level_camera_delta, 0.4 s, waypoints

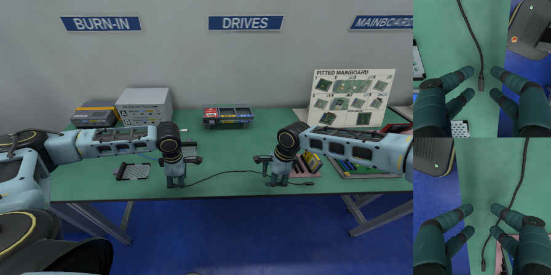R 242 525 321, -1 100 -1, -1 1 100, 23, tips 19 -20 131, 19 19 131, -19 19 131, -19 -19 131. L -104 525 315, 1 100 -1, 2 -1 -100, 22, tips 19 19 131, 19 -19 131, -19 -19 131, -19 19 131. Base. Camera 576, 0 70 72, 100 0 0

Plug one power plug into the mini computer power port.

R499500500500500500501t500500500i500501500m500501500r500499500 L498538500500500500501t500500500i500499500m500500500r500500500
